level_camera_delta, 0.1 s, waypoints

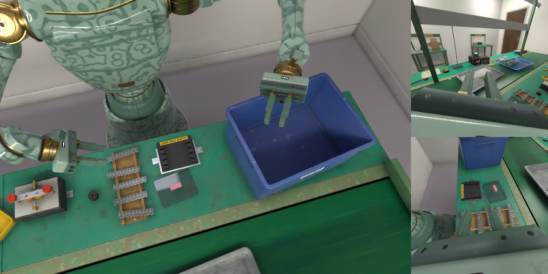R -284 756 301, 79 61 12, 28 -18 -94, 35. L 174 591 329, -32 3 -95, -92 22 32, 24. Base. Camera 930, 1 90 43, 100 -2 0

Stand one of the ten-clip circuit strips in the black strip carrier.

R498515499502502512500 L416548496519529492500 B500501500
